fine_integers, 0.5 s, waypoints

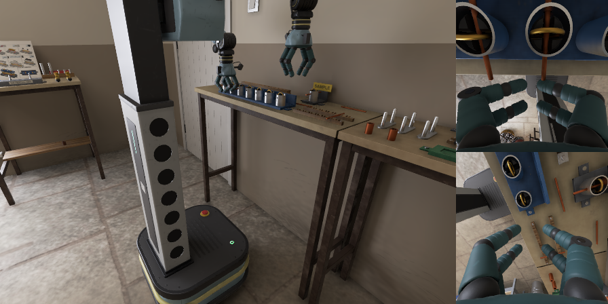R 384 -173 961, 0 1 -100, 94 -33 -1, 32, tips 19 -24 131, 19 24 131, -19 24 131, -19 -24 131. L 312 156 843, 0 0 -100, 0 -100 0, 12, tips 19 14 109, 19 -14 109, -19 -14 109, -19 14 110. Base. Camera -314 -755 1063, 51 74 -43, 82 -57 -1
38403,-17350,96102,-25535,-18157,-18,3197,1897,-2409,13056,1857,2408,13097,-1857,2429,13052,-1857,-2425,13102,31192,15569,84282,31380,-69,16,1163,1857,1384,10884,1857,-1398,10909,-1857,-1403,10946,-1857,1445,10964,0,0,0

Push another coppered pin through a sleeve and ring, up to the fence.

38435,-17341,96137,-25539,-18161,-15,3215,1897,-2363,13050,1857,2336,13091,-1857,2440,13046,-1857,-2432,13096,33336,14815,89789,31238,3717,10,9080,1857,5493,13048,1857,-4883,13089,-1857,-4890,13110,-1857,4871,13125,0,-18,-2
